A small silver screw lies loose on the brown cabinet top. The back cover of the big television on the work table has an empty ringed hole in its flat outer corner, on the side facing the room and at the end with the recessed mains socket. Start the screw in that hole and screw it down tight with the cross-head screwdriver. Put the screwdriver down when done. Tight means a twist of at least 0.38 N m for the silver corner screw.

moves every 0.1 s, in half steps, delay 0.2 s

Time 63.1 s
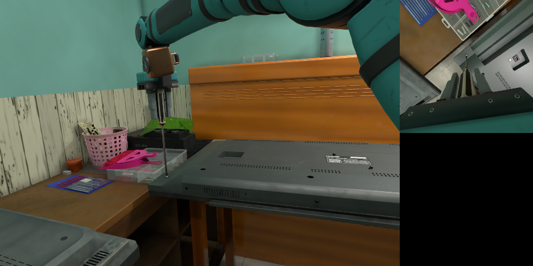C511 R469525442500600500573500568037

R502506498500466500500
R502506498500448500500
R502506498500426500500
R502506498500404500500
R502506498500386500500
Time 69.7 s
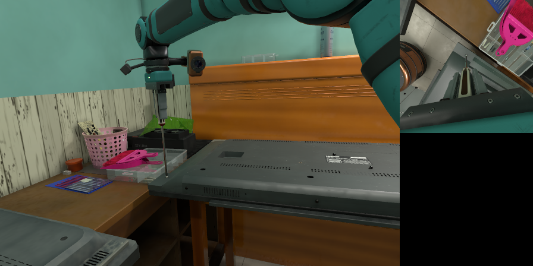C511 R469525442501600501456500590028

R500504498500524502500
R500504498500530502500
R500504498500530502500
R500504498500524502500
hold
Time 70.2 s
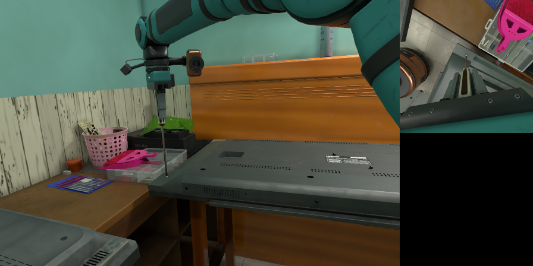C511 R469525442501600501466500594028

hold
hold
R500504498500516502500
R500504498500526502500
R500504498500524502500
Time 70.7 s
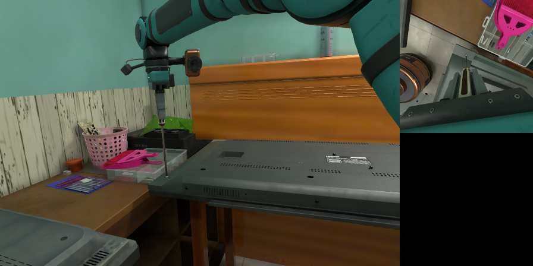C511 R469525442501600501473500596028

hold
hold
hold
R500504498500516502500
R500504498500526502500
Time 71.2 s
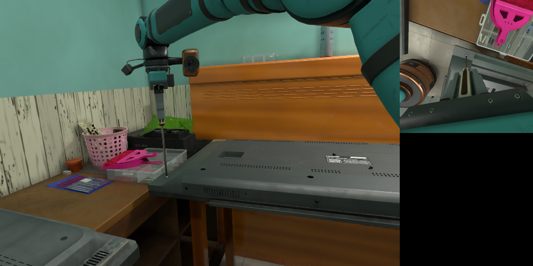C511 R469525442501600501483500599028

R500504498500524502500
hold
R502504500498508502500
hold
hold
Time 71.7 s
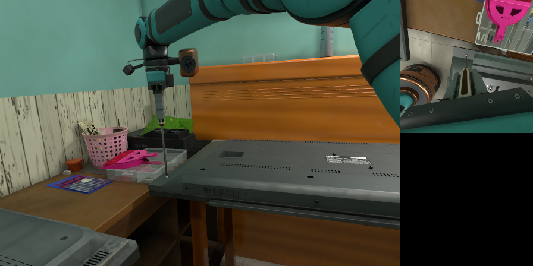C511 R469525442501600501494499600028

R500504498500516502500
R500504498500526502500
R500504498500524502500
hold
hold
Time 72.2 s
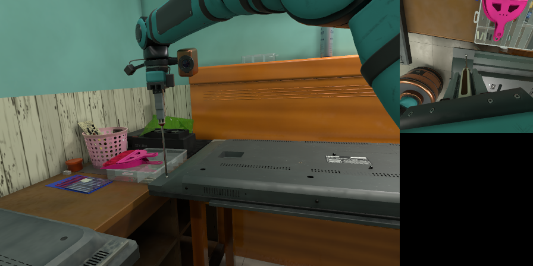C511 R469525442500600500502500600029

R500504498500506500500
hold
hold
R502504498500516500500
R502504498500526502500
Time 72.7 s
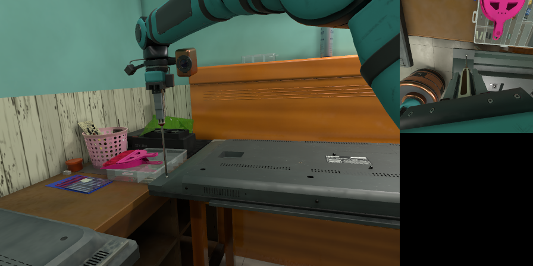C511 R469525442500600500505500600029

R502504498500526502500
hold
hold
hold
R500504498500516500500
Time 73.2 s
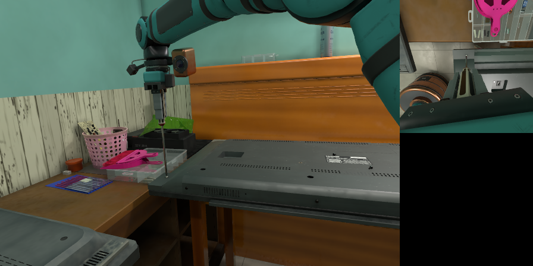C511 R469525442500600500516500599029

R500504498500526500500
R500504498500526500500
hold
hold
hold
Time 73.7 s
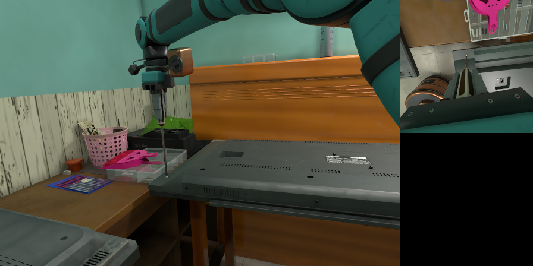C511 R469525442500600500526499597028

R502504498500516500500
R502504498500526500500
R502504498500524502500
hold
hold
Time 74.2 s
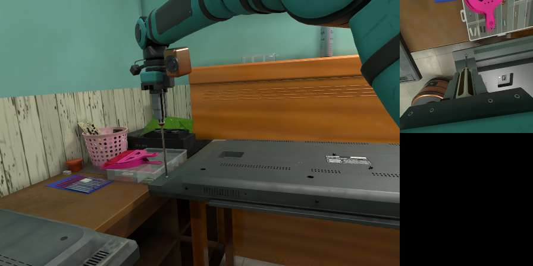C511 R469525442501600500535499594027

hold
R500504500500516500500
R500504500500526500500
R500504498500524500500
R502504498
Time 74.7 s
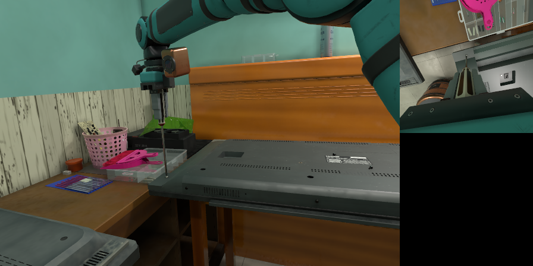C511 R469525442500600500541500591027

hold
hold
hold
R500504498500514500500
R500504498500524500500
R500504498500524500500
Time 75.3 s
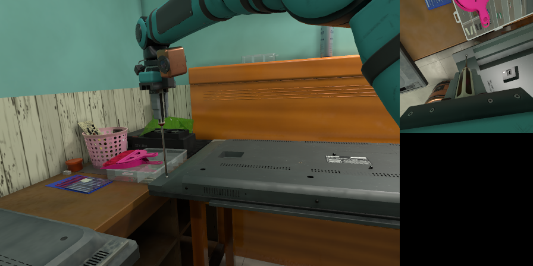C511 R469525442500600500548500588025

hold
hold
hold
R502504500500518502500
R502504500500528502500
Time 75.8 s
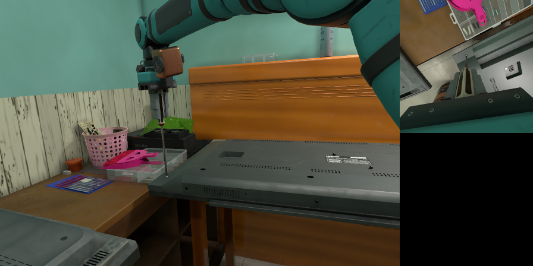C511 R469525442501600500556499583025

R502504498500526502500
hold
hold
hold
R502504500498492500500
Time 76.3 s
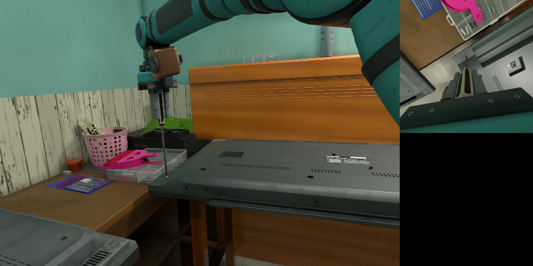C511 R469525442500600500564500577026

R502502500498478500500
R502496498500474500500
R502490496500478500500
R502488496
R503484494502494502500
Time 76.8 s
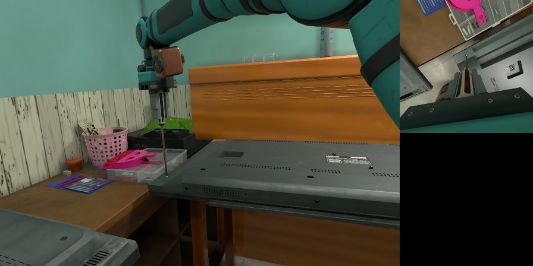C511 R469525442500600500556500583026

R507478487504498504500
R512470481509500505500
R518462474513500507500
R521456470517498507500
R527454465520490504500
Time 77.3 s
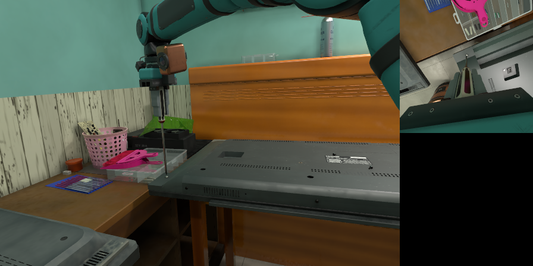C511 R469523441499600502551499586026

R535458463524480498500
R547466460529462487500
R556474457534448477500
R562482454537438468500
R566488456539436460500
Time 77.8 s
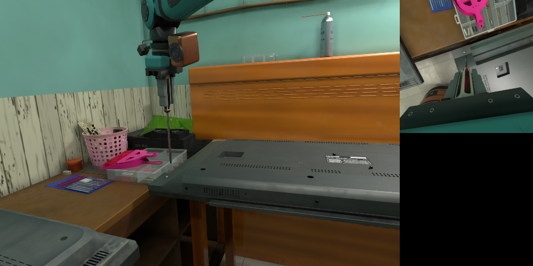C511 R476514433497598518541485590026

R568496458538436454500
R569502460536436451500
R569510462533438447500
R569516464533440443500
R569526466531444439500
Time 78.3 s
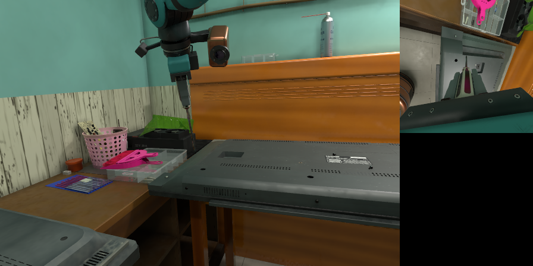C511 R490513424509589546487456589026

R569532468528448435500
R570540472526450431500
R570546476526454429500
R570552480524460428500
R571556484524466430500
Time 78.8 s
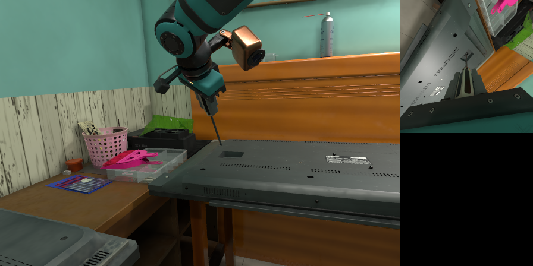C511 R505519417521569570433458561026

R571560488524474438500
R569562490525482447500
R570568494528490459500
R570572498531496467500
R572576501536500475500
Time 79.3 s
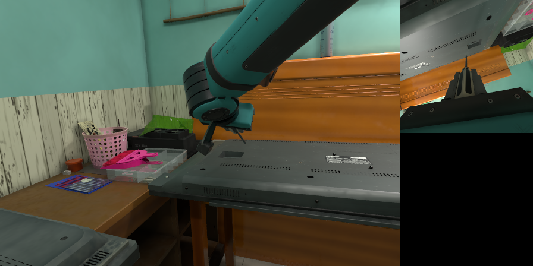C511 R520532414529541586407491536025

R571578504536504481500
R561574505531504487500
R547566506523504492500
R528552501514502495500
R514540501
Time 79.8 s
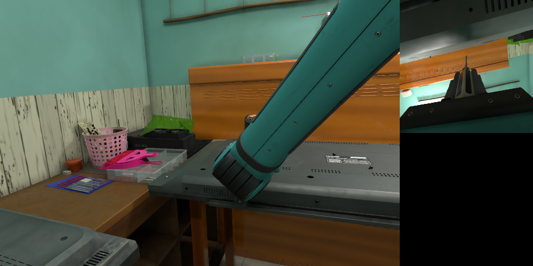C511 R536549415535513593406500535025

R504524500
R502512498
hold
hold
R500498500502500500500
